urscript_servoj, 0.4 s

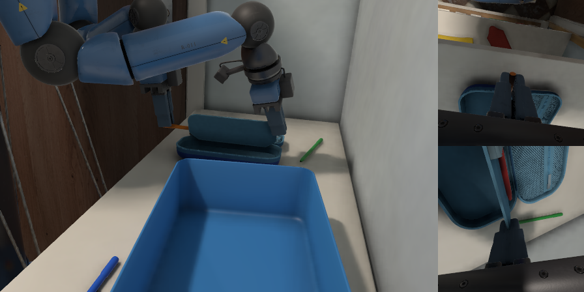R joints -19 14 91 12 -83 30, 567 -4 77, 30 32 -90, 12 92 37, 2. L joints -40 -11 122 -7 -105 30, 323 45 60, 14 3 -99, 14 99 5, 8. Torso joints 654. Base. Camera 506 -757 317, -7 93 -36, 99 9 4
servoj([-0.3241, 0.2521, 1.5968, 0.2065, -1.4427, 0.5182]) # right
rq_move(250) # right
servoj([-0.7025, -0.1959, 2.1241, -0.1226, -1.8394, 0.5169]) # left
rq_move(233) # left
set_torso([0.654])
set_base([0.000, 0.000, 0.0000])

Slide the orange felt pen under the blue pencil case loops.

servoj([-0.3229, 0.2531, 1.5956, 0.2085, -1.4437, 0.5175]) # right
rq_move(254) # right
servoj([-0.6758, -0.1656, 2.0949, -0.1215, -1.8385, 0.4992]) # left
rq_move(255) # left
set_base([0.000, 0.000, -0.0003])
